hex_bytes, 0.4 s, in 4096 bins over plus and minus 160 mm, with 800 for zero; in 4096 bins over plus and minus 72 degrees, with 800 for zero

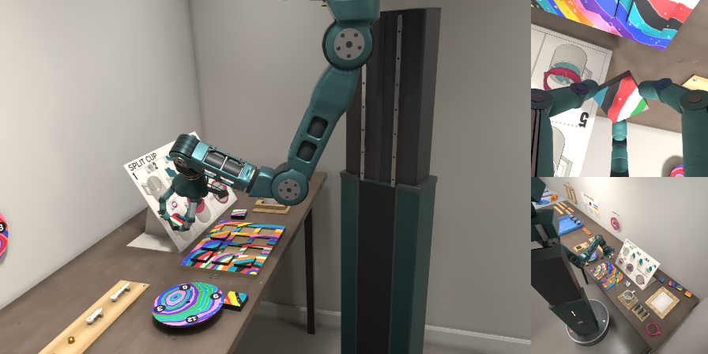R -268 481 1071, -41 91 10, -48 -12 -87, 50, tips 0 -35 152, 28 16 152, -29 17 152. Base. Camera 602, -2 33 94, 100 6 0

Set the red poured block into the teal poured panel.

C045467A680F9AD4E9C2B8008008008008008008007F3800800800800
